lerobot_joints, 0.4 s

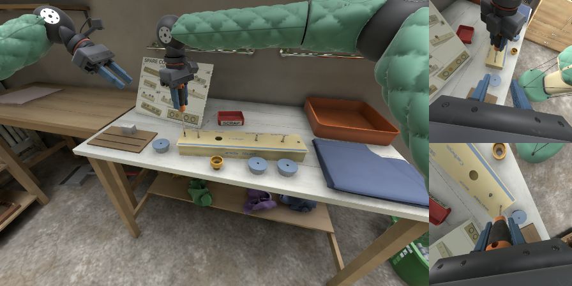R joints 114 11 -98 91 113 -86 16, 715 173 193, 0 0 -100, -88 47 0, 33. L joints 92 70 -69 106 131 -82 -48, 687 341 272, 0 -71 -71, -100 -1 0, 44. Torso joints 444. Base. Camera 149 12 439, 81 6 -59, 8 -100 0
{"right_j1.pos": 113.7, "right_j2.pos": 11.3, "right_j3.pos": -98.2, "right_j4.pos": 91.5, "right_j5.pos": 112.6, "right_j6.pos": -86.1, "right_j7.pos": 15.7, "right_grip.pos": 30, "left_j1.pos": 92.2, "left_j2.pos": 69.8, "left_j3.pos": -68.8, "left_j4.pos": 106.1, "left_j5.pos": 131.4, "left_j6.pos": -81.7, "left_j7.pos": -47.6, "left_grip.pos": 40, "t1.pos": 443.8, "forward.pos": 0.0, "left.pos": 0.0, "turn_left.pos": 0.0}

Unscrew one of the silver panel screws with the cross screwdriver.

{"right_j1.pos": 118.9, "right_j2.pos": 10.3, "right_j3.pos": -104.6, "right_j4.pos": 91.3, "right_j5.pos": 118.2, "right_j6.pos": -81.5, "right_j7.pos": 64.4, "right_grip.pos": 0, "left_j1.pos": 92.3, "left_j2.pos": 69.8, "left_j3.pos": -68.8, "left_j4.pos": 106.1, "left_j5.pos": 131.4, "left_j6.pos": -81.8, "left_j7.pos": -47.6, "left_grip.pos": 40, "t1.pos": 443.1, "forward.pos": -0.1, "left.pos": 0.0, "turn_left.pos": 0.0}
